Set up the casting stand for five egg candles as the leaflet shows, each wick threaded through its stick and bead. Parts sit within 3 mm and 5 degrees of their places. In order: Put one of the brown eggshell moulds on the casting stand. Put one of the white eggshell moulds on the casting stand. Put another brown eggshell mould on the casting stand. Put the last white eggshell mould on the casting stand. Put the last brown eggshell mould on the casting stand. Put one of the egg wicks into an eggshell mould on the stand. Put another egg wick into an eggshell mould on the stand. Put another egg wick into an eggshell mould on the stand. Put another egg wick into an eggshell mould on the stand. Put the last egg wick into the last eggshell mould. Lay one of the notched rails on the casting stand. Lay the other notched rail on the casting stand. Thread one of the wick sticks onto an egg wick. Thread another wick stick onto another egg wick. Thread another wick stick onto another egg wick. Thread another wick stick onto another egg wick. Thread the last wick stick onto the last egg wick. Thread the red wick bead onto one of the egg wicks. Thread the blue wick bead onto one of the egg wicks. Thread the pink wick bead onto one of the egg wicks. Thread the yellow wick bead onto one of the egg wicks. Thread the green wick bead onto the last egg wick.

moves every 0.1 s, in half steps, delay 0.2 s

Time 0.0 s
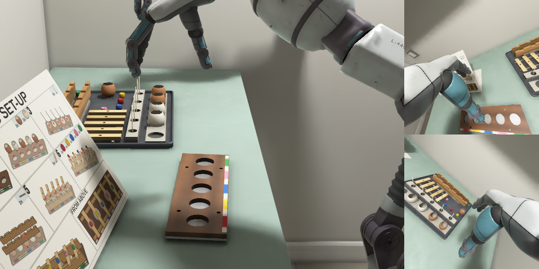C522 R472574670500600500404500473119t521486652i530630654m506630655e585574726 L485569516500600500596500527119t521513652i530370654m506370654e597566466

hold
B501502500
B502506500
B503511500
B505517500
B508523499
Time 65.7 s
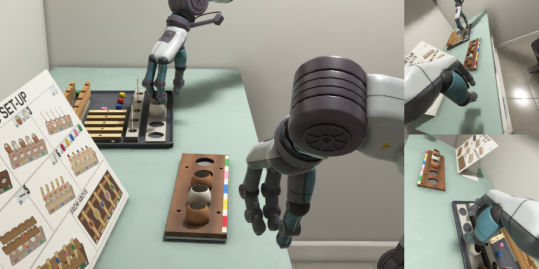C522 R476612602500600499447499415052t522522653i534594655m509594654e570515692 L527601418500600500541500409020t521462653i530422655m506422654e644562388

R470514555500480500500
R479516541502486500500
R487514526502492500500
R494512512
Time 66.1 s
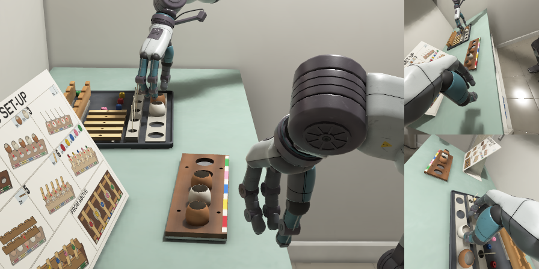C522 R469615615500600499460499409052t522522653i534594655m509594654e568518690 L527601418500600500541500409020t521462653i530422655m506422654e644562388

R498508504500498500500
R498504500
hold
hold
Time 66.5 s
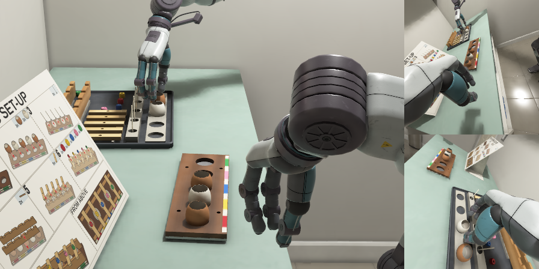C522 R468616617500600499462499408052t522522653i534594655m509594654e568519690 L527601418500600500541500409020t521462653i530422655m506422654e644562388

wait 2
R504508496
R508516492502500500500
R510528492
R508536492e492506494
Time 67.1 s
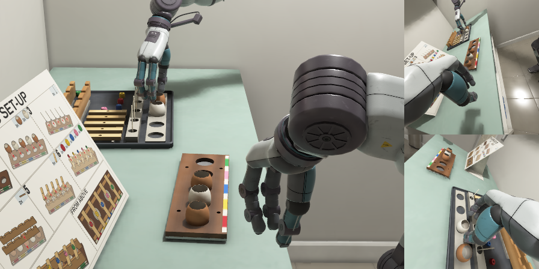C522 R469618616500600500462500408052t522522653i534594655m509594654e567520689 L527601418500600500541500409020t521462653i530422655m506422654e644562388

R504538496
R500532500
R500522500
R500514500t500502500i500498500m500499500
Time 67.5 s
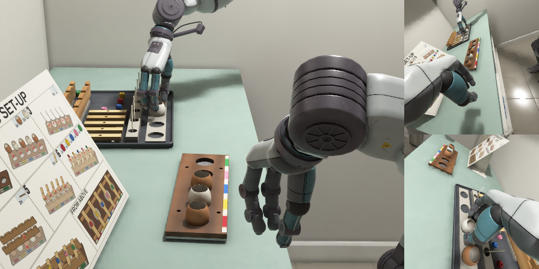C522 R470625615500600500462500408052t522522653i534594655m509594654e566522688 L527601418500600500541500409020t521462653i530422655m506422654e644562388

Rt500505500i500495500m500496500
R502504500i500495500
Rt500504500i500495500m500496500
Rt500504500i500495500m500496500
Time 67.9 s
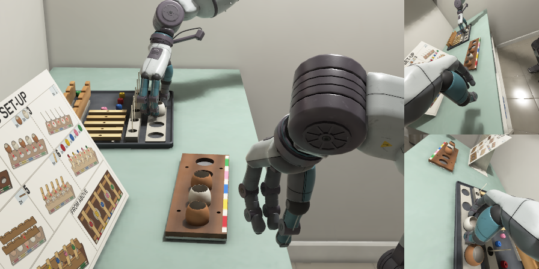C522 R470628615500600500462500408046t522525653i534591655m509591654e566523688 L527601418500600500541500409020t521462653i530422655m506422654e644562388

Ri500495500m500496500
Rt500504500i500494500m500496501
Rt499500500i500499500m500501501
Rt500504499i500498499m500500499
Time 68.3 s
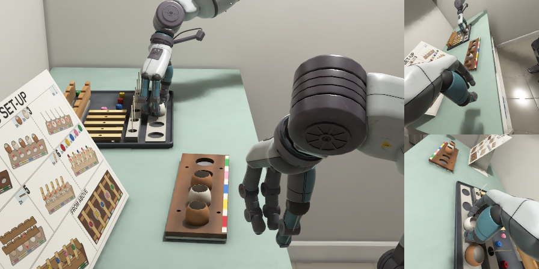C522 R470628615500600500462500408038t522528653i534586655m509587654e566523688 L527601418500600500541500409020t521462653i530422655m506422654e644562388

Rm500500499
Rt501506499i499497499m500497499
Rt501505500
R500492500m500498500
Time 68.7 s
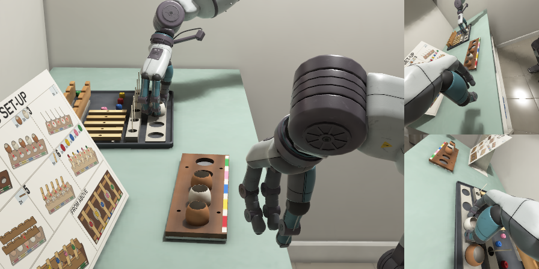C522 R470628615500600500462500408038t521528653i534585655m509587654e566523688 L527601418500600500541500409020t521462653i530422655m506422654e644562388

R500484498
R500470496500502500500
R502462492500504500500
R507456480500508500500
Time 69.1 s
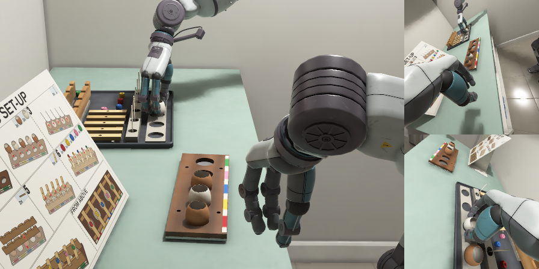C522 R470624614500600500461500408037t521528654i533585654m509587654e566521688 L527601418500600500541500409020t521462653i530422655m506422654e644562388

R513458466500512500500
R518464449500518500500e502474504
R522474435500524500500e496474500
R524488427500528500500e490482494
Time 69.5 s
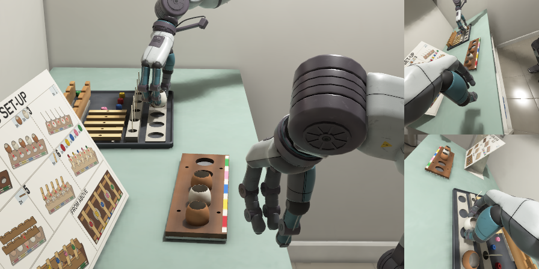C522 R472616609500600500454500411037t521528654i533585654m509587654e568517690 L527601418500600500541500409020t521462653i530422655m506422654e644562388

R526500423500528500500e482490487
R524502421500528500500e482502485
R528506421500530500500e484524486
R528504419500530500500e484538484
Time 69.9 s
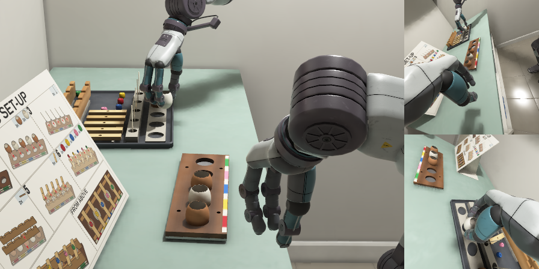C522 R478614593500600500437500422037t521528654i533585654m509587654e565515688 L527601418500600500541500409020t521462653i530422655m506422654e644562388

R531506413500532500500
R529504407498536502500
R531504403498538502500
R531506403500536502500
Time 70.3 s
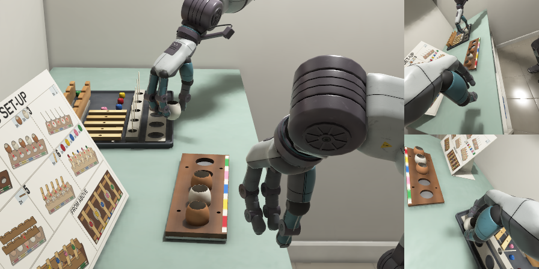C522 R485615572501600500419501442037t521528654i533585654m509587654e559523682 L527601418500600500541500409020t521462653i530422655m506422654e644562388

R531506403502536502500e444540432
R533506403500536502500e440540420
R533508403500536500500e443544412
R533508403502536500500e443544400
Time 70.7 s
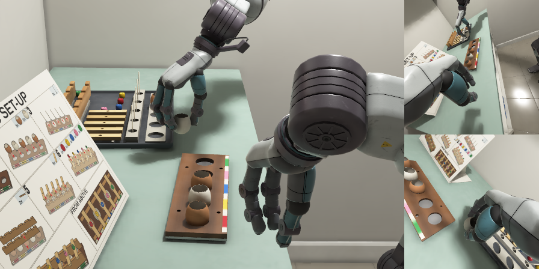C522 R491616553500600500407500463037t521528654i533585654m509587654e548532668 L527601418500600500541500409020t521462653i530422655m506422654e644562388

R533508407502534500500e447542394
R531510413502532500500e455542397
R526512427502528500500e465538407
R522512441502522500500e474530421
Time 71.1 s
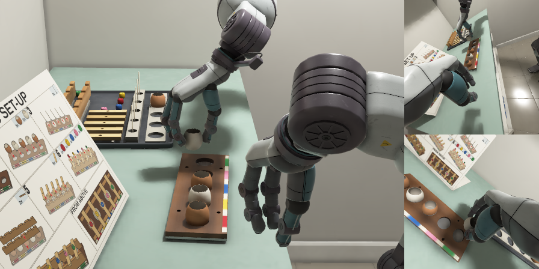C522 R498618533500600499401500488037t521528654i533585654m509587654e537541647 L527601418500600500541500409020t521462653i530422655m506422654e644562388

R515512458502516500500
R509510474502510500500
R504510488
R502510496
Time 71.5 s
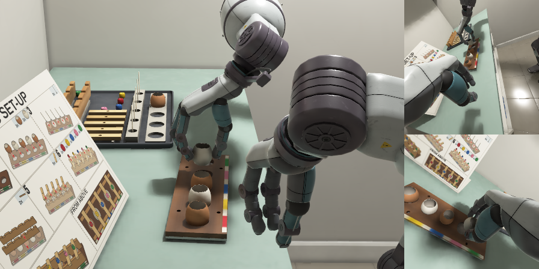C522 R502620521500600500400500504037t521528654i533585654m509587654e533546634 L527601418500600500541500409020t521462653i530422655m506422654e644562388

R500508500500500500500
R500504500
hold
hold
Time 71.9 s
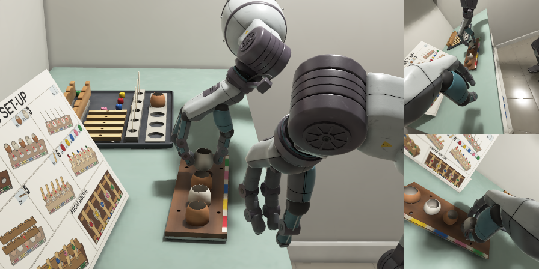C522 R502622520500600500400500505037t521528654i533585654m509587654e533547633 L527601418500600500541500409020t521462653i530422655m506422654e644562388

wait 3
R500504500500500498500
R500508500
R500516500500500498500
R500522500502500498500
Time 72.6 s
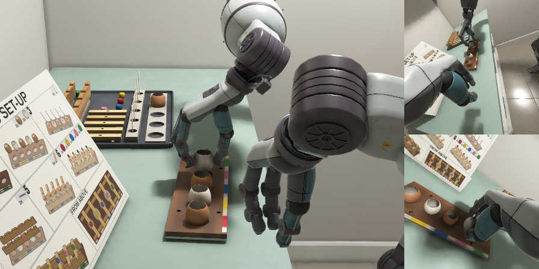C522 R503623520501600500400501505037t521528654i533585654m509587654e533548633 L527601418500600500541500409020t521462653i530422655m506422654e644562388

R500520500
R500516500
R500510500
R500506500
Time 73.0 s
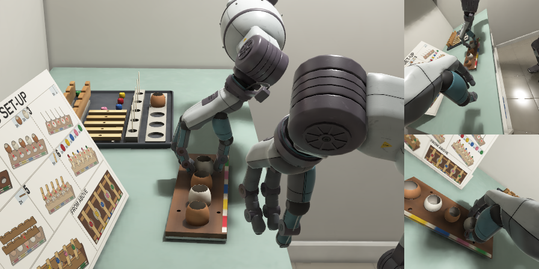C522 R502627520502600501400502505037t521528654i533585654m509587654e534550632 L527601418500600500541500409020t521462653i530422655m506422654e644562388

hold
hold
Rt500503499i500498500m500499500
Rt500501500i500499500
Rt500499500i500501500m500501500
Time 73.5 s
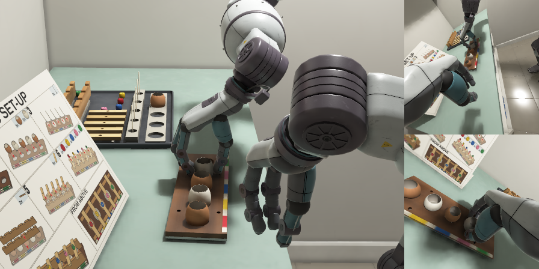C522 R502627520502600501400502505037t521528654i533585655m509587654e534550632 L527601418500600500541500409020t521462653i530422655m506422654e644562388

hold
Rt500499500i500501500m500501500
Rt500499500i500501500m500501500
Rt500497500i500504500m500503500
Rt500494500i500507500m500507500
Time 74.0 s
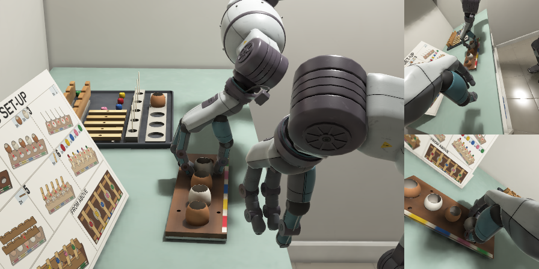C522 R502628520502600501400502505040t521527654i534587655m509588655e534550632 L527601418500600500541500409020t521462653i530422655m506422654e644562388

R500494500m500505500
R500484500t500497500i500504500e496486502
R500470504500502500500e494480506
R498460510e496478512
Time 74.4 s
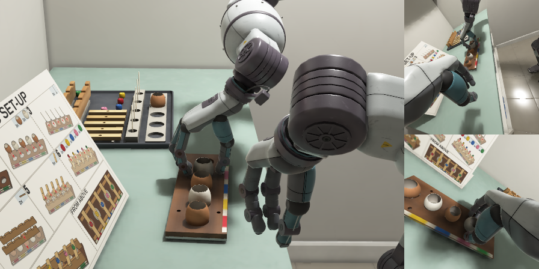C522 R502627520502600501400502505051t521522654i534593655m509594655e534549632 L527601418500600500541500409020t521462653i530422655m506422654e644562388

R493456522500506500500e499478522
R489454536500510500500e503476530
R486462556500514500500e509478542
R482472571500518500500e514480552
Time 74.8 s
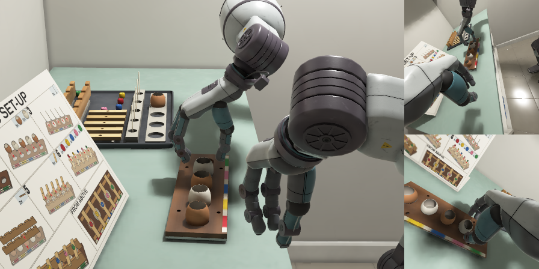C522 R501618524501600500400501508052t521521654i534594655m509594655e534544637 L527601418500600501541501409020t521462653i530422655m506422654e644562388

R477482585500520500500e522482561
R473490595500524500500e528484563
R473500601502526500500e530486563
R473500603502526500500e532486561
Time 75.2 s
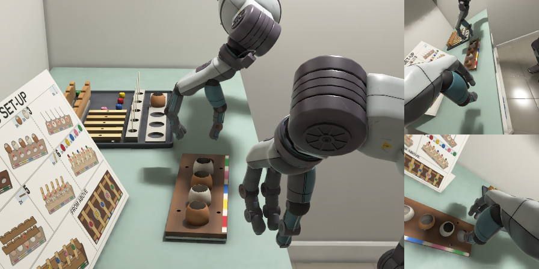C522 R497612540501600500402501522052t521521654i534594655m509594655e538540650 L527601418500600501541501409020t521462653i530422655m506422654e644562388

R473498601500526500500e534484561
R473498601500526500500e534484557
R473500601502524500500e534484553
R473500601502524500500e534484551
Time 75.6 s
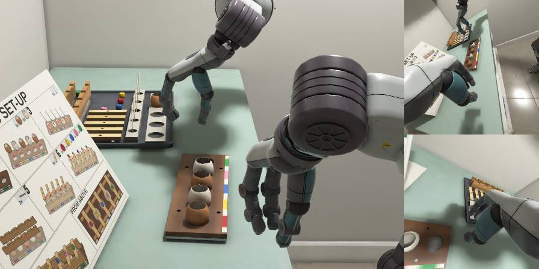C522 R491612562501600499409501541052t521521654i534594655m509594655e546537663 L527601418500600501541501409020t521462653i530422655m506422654e644562388

R471498601502526500500e535484547
R473500603502526500500e535484545
R473498601500526502500e533482543
R473500601500526502500e533484539
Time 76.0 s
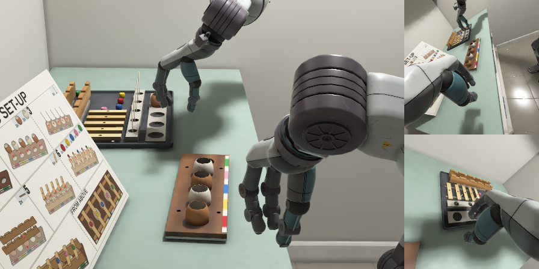C522 R485612585501600500418501558052t521521654i534594655m509594655e554533674 L527601418500600501541500409020t521462653i530422655m506422654e644562388

R473500601502526502500e531486535
R471496601502524500500e529484531
R475502599502524500500e527488529
R475502595500524502500e525488525
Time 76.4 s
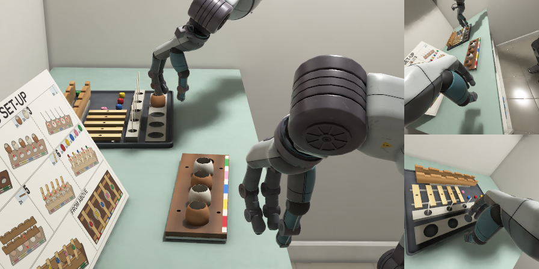C522 R479612607500600500431500572052t521521654i534594655m509594655e561530682 L527601418500600500541500409020t521462653i530422655m506422654e644562388

R477508583500522502500
R480512569502518500500
R486516552502512500500
R491514536502508502500
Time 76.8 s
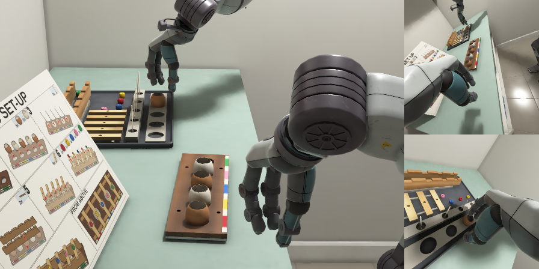C522 R473614628500600500446500584052t521521654i534594655m509594655e565528686 L527601418500600500541500409020t521462653i530422655m506422654e644562388

R495512520500506502500
R498510508
hold
R500502500502500500500
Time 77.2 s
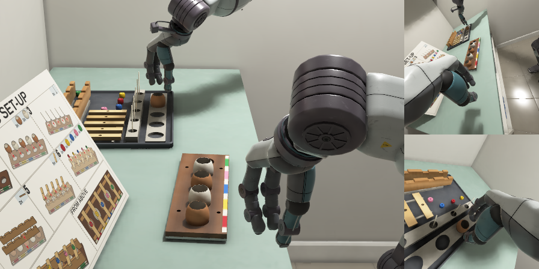C522 R472616634500600500449500586052t521521654i534594655m509594655e566529687 L527601418500600500541500409020t521462653i530422655m506422654e644562388

hold
hold
hold
R494506500
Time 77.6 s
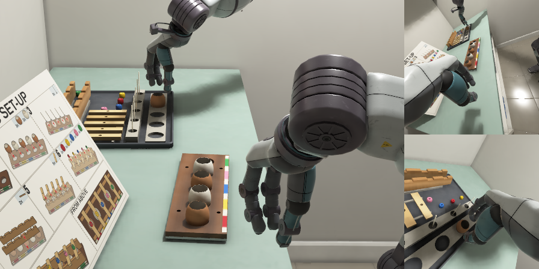C522 R472617634500600500450499586052t521521654i534594655m509594655e566529687 L527601418500600500541500409020t521462653i530422655m506422654e644562388

R488516498
R488528496
R490536496
R494538498
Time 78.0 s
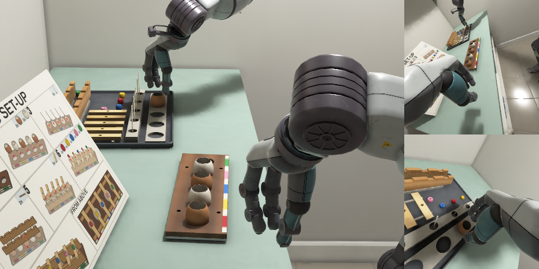C522 R470620633500600500449500586052t521521654i534594655m509594655e564531685 L527601418500600500541500409020t521462653i530422655m506422654e644562388

R498534500500500500500e492506492
R500522500
R500512500t500504500i500498500m500498500
Rt500507500i500495500m500495500
